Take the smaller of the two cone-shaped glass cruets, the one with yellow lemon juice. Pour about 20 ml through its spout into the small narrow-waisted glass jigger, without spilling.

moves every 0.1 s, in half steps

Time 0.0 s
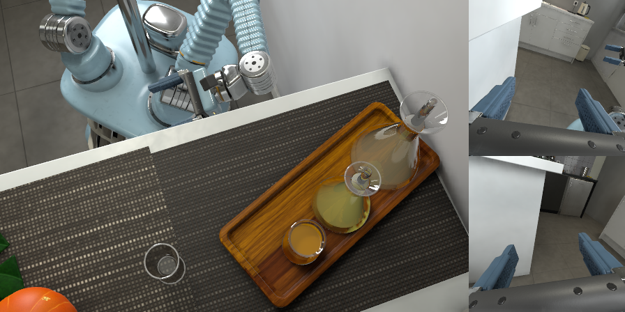C570 R332734403496519402407463497094e379743524 L458728358407525475471489595094e499729449

R500498500 L500498500
R500492500 L500494500
R500480500e500482500 L500480500e500482500
R499464498e500464500 L499462498e500464500
R499448498e500452500 L499448498e499452498
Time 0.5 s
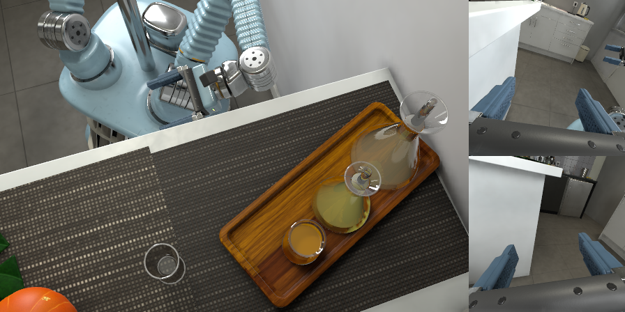C570 R332729403496519402407463497094e379739523 L458723358407525475471489595094e499726449

R500444500e502452496 L500444500e499454498
R500448500e502454499 L500448500e499456498
R500454500e500456500 L500454500e500456500
R499456498e498456501 L499456498e500456500
R500460500e498458501 L500460500e501458502
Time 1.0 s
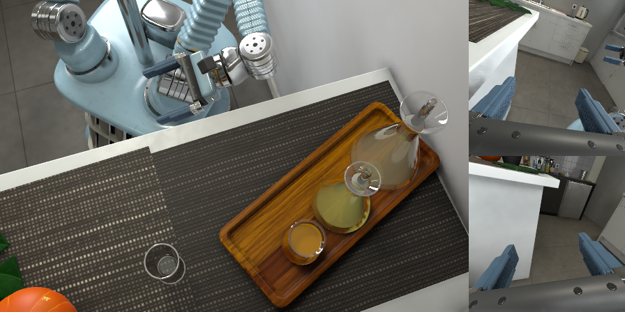C570 R332718403496519402407463497094e380728523 L458712358407525475471489595094e499714449

R500472500e498466504 L500470500e503462503
R500486500
hold
hold
hold
hold
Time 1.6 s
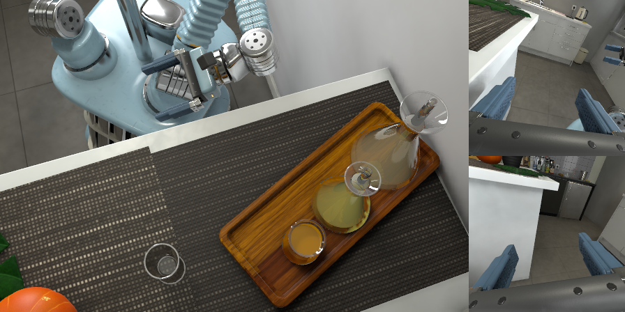C570 R332715403496519402407463497094e379723524 L458708358407525475471489595094e499710449

L499488498500496500477
L500474497500492500500
L502448496499486498500
L502426493499480498500
L502406493499474498500
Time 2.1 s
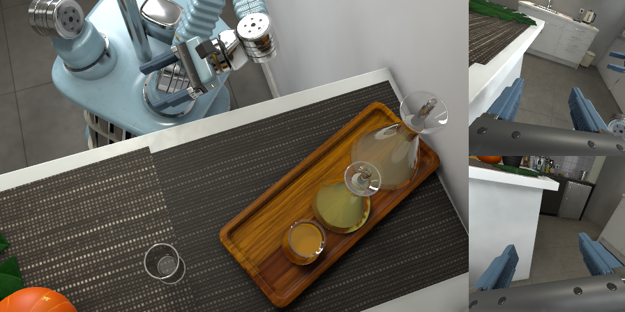C570 R332715403496519402407463497094e379723524 L459700357410526466463490592071e495709451

L502394493497470500500
L508386491496466498500
L517388486496464498500
L539402481497462500500
L560416476497460500500
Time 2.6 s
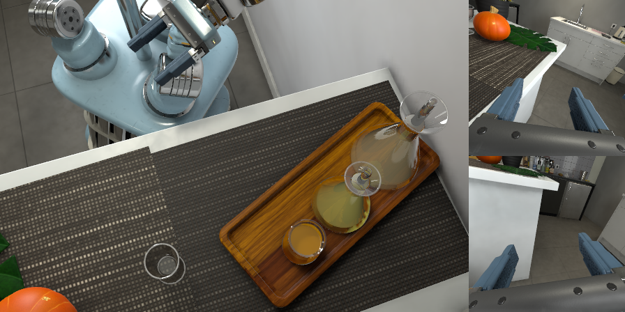C570 R332715403496519402407463497094e379723524 L461676355422527444440492580071e485704449

L584436469496460498500
L597450463496462498500
L609466462497464500500
L614478462497464500500
L617488462497466497500
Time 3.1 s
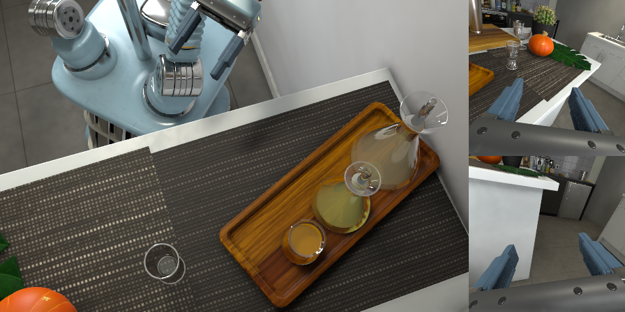C570 R332715403496519402407463497094e379723524 L487662346447526420416495554071e482699441

L617494462497466497500
L617498462497468497500
L617500462497468500500
L619500461499468498500
L617500460497468497500
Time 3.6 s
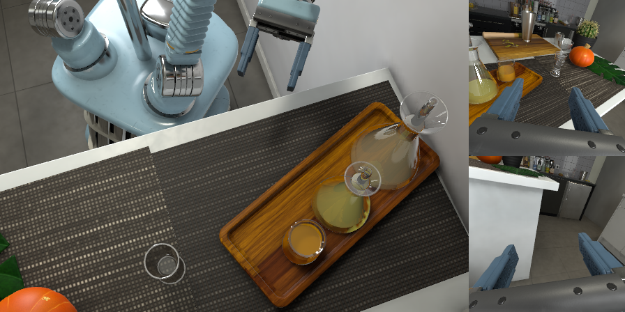C570 R332715403496519402407463497094e379723524 L513661338468525409405497532071e486697432

L616502458497468497500
L613502455496468498500
L601504450497466497500
L586506447497468497500
L556508445499472498500
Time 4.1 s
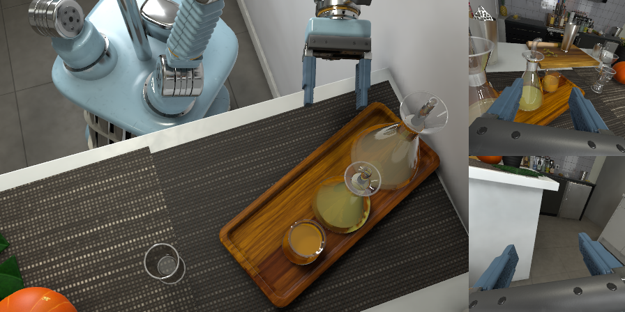C570 R332715403496519402407463497094e379723524 L539662328494524403400499506071e490695419

L529510447497478500500
L510508458499486498500
L504506473499490498500
hold
hold
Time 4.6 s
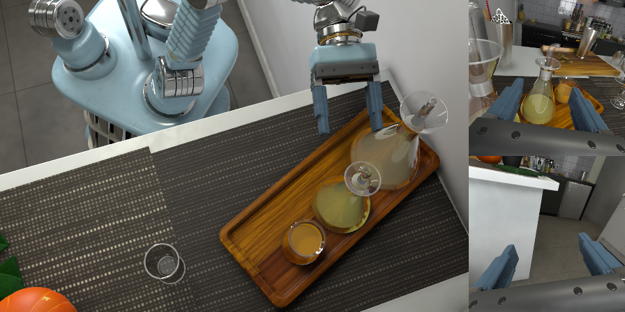C570 R332715403496519402407463497094e379723524 L545664318508522403400500492071e488695416

L500498500
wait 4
L499496498
hold
hold
L498496501
hold
hold
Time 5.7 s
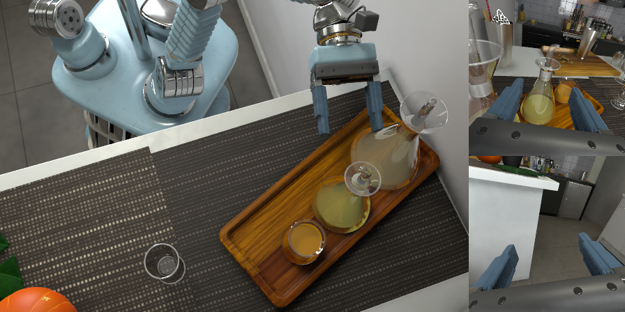C570 R332715403496519402407463497094e379723524 L545664317508522403400500492071e488695416

L501500492
L503502482
L505508462
L506512448
L506516435
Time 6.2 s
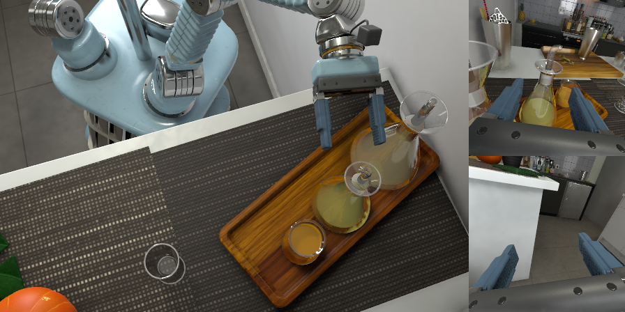C570 R332715403496519402407463497094e379723524 L546666311508522403400500492071e490695412

L508516431
L506516432
L506514435500500500500
L502508446
L501506457500500500485
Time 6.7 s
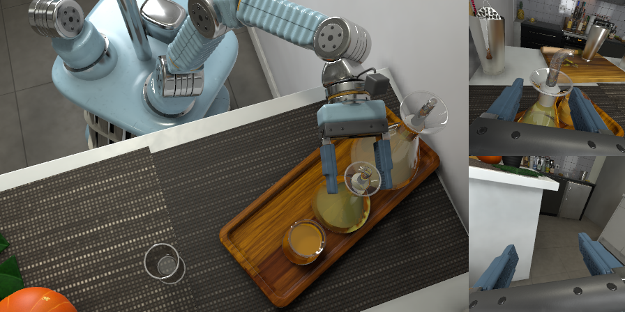C570 R332715403496519402407463497094e379723524 L548670294508523403400500492071e493696399

L501502473
L502502483
hold
hold
hold
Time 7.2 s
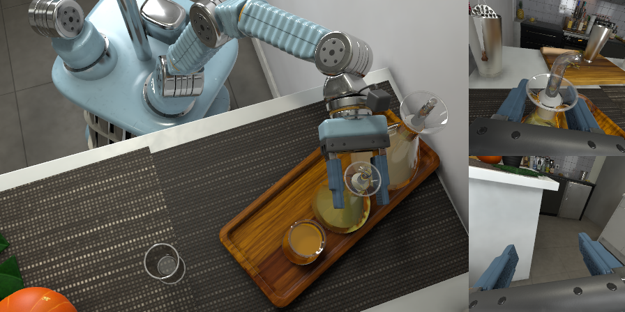C570 R332715403496519402407463497094e379723524 L548671290508523403400500492056e494697395

L498496501500500500460
L500496500500500500460
L500498500500500500460
L500498500500500500490
L498498501500500500490
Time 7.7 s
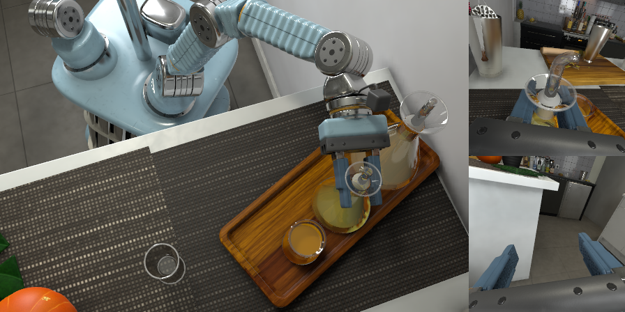C570 R332715403496519402407463497094e379723524 L548671290508523403400500492034e494697395

L498498501500500500490
hold
hold
hold
hold
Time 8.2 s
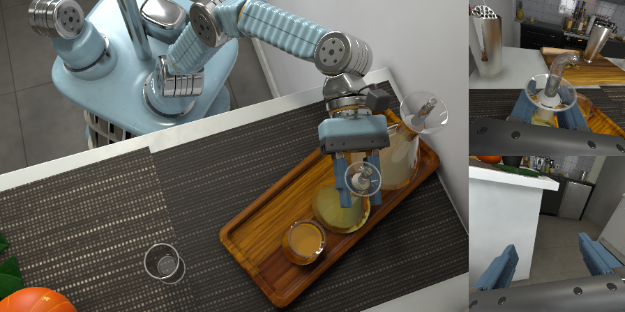C570 R332715403496519402407463497094e379723524 L548671290508523403400500492034e494697395

L498492501
L497482505500498500500
L492466509500498497500
L484452516501498494500
L473446517501494489500
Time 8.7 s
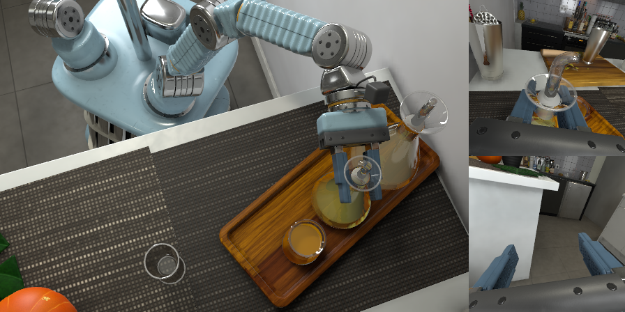C570 R332715403496519402407463497094e379723524 L547667291509523403400501491034e494697394

L460448520500490482500
L446460519502486475500
L438476516504484471500
L434488511506482466500
L437496508509482467500
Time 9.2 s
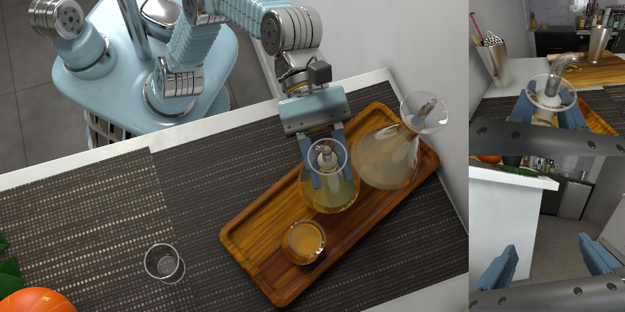C570 R332715403496519402407463497094e379723523 L534659295526522406405524479034e487694406

L440500500510482465500
L444504492512482467500
R500498500 L447506487513484469500e443490498
L450508484514484470500e437490487
L452510480516482469500e432492478
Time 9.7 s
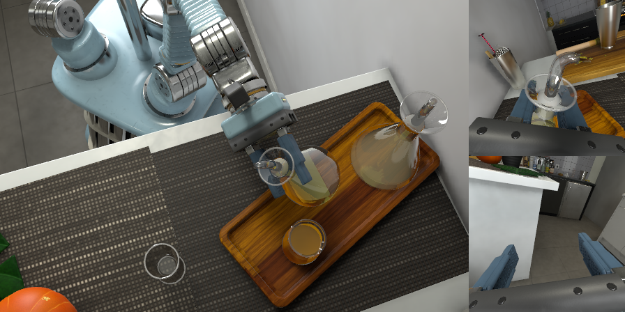C570 R332715403496519402407463497094e379723523 L520660293547521414420552469034e474691408

L452512477514482467500e431496474
L455514475516484469500e429500468
L454512473516484469500e423504460
L457512473517482470500e420508454
L457512473516482469500e418514451
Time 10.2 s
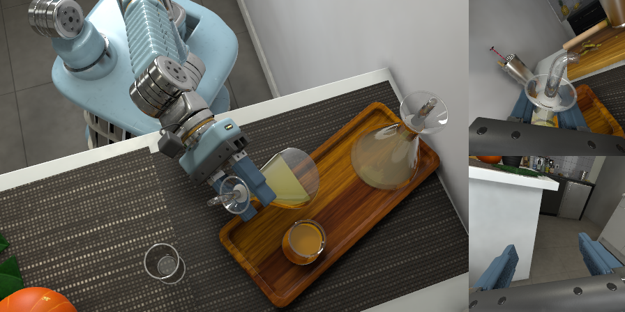C570 R332715403496519402407463497094e379723524 L509664287564516425443575467034e455691399

L457512473517482467500
L457512473517484470500
L461510475515484474500
L469508482512486477500
L477504488509492482500
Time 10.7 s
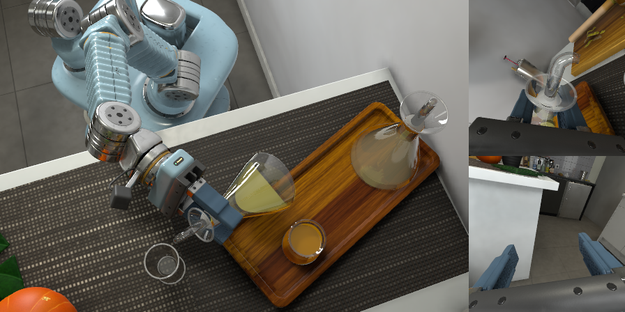C570 R332715403496519402407463497094e379723524 L499667280577509437466589471034e439697388

L485502492507496489500
L495498497503498495500
hold
hold
L503496503502500499500
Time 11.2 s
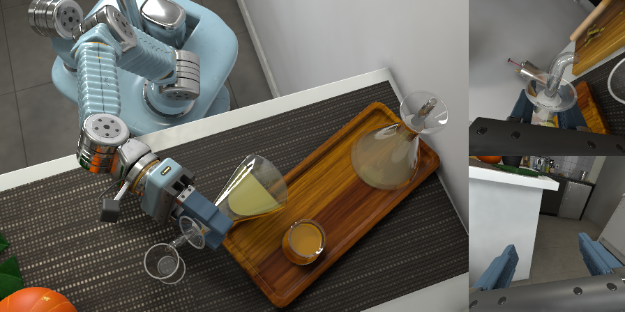C570 R332715403496519402407463497094e379723524 L496668279579506439473593474034e436698385

hold
hold
L500496503503498495500
L500494503506498492500
L498492501513498484500
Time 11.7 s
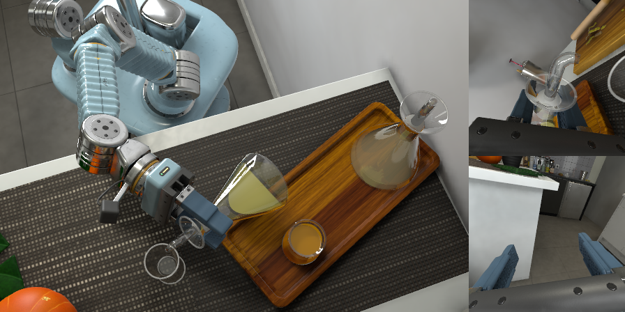C570 R332715403496519402407463497094e379723524 L496668279580505440476594476034e436698385

L498490501519500479500
L496488501522500474500
L494488499524498472500
L493488498524498472500
L495488497524500472500
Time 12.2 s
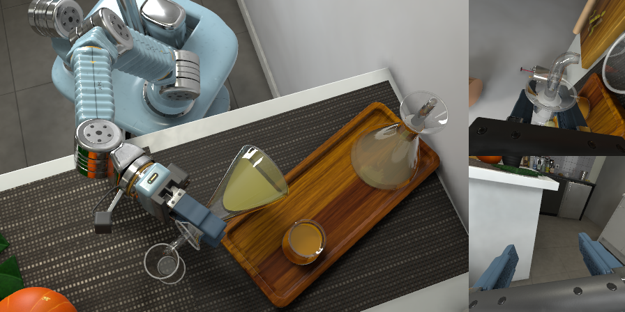C570 R332715403496519402407463497094e379723524 L495667278581499441495599491034e434699384

L495486497523500471500
L493486495523500471500
L491486495524500472500
L492484494525500471500
L491482492524500472500e507498499
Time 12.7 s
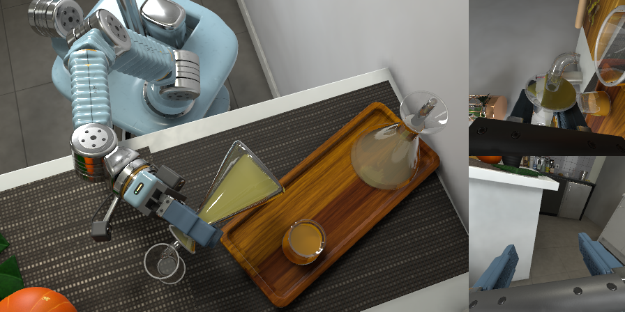C570 R332715403496519402407463497094e379723524 L493664277580491440522597514034e433700384

L491482492524500472500
L491482495521500475500
L493484495517500480500
L495488497511500485500
L499492498508500491500
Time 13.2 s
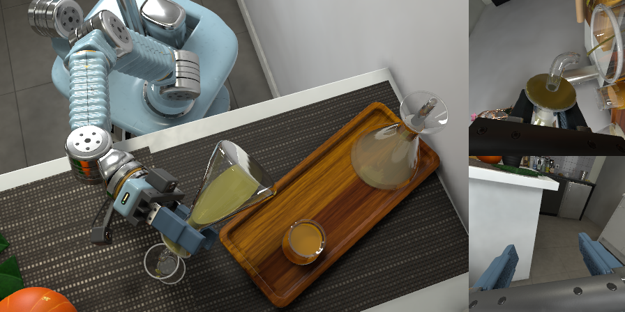C570 R332715403496519402407463497094e379723524 L491661275578486439539587529034e434699383

hold
hold
hold
hold
hold
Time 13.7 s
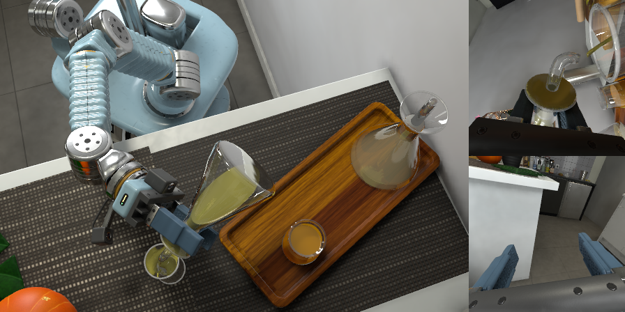C570 R332715403496519402407463497094e379723524 L490660274577485438541586531034e434699384

L504496505
hold
hold
hold
hold
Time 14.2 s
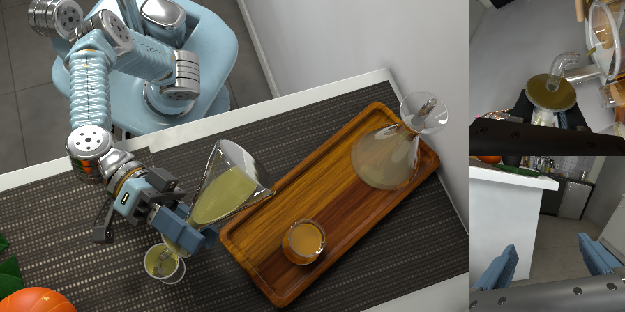C570 R332715403496519402407463497094e379723524 L491660275577485438541586531034e434699384

hold
hold
hold
hold
hold
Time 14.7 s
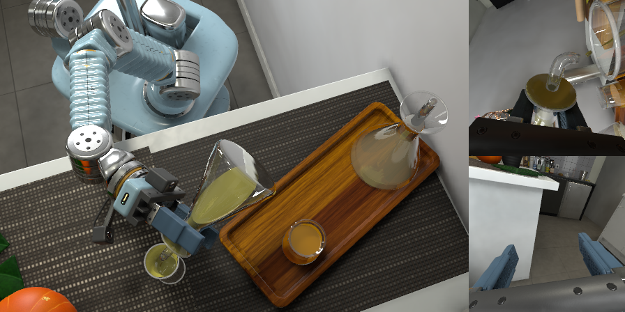C570 R332715403496519402407463497094e379723524 L491660275577485438541586531034e434699384

hold
hold
hold
hold
hold
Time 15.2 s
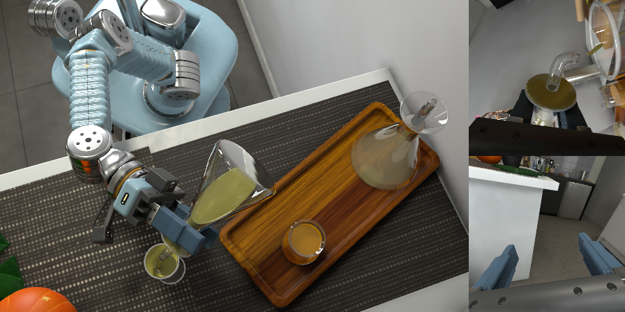C570 R332715403496519402407463497094e379723524 L491660275577485438541586531034e434699384

hold
hold
hold
hold
hold
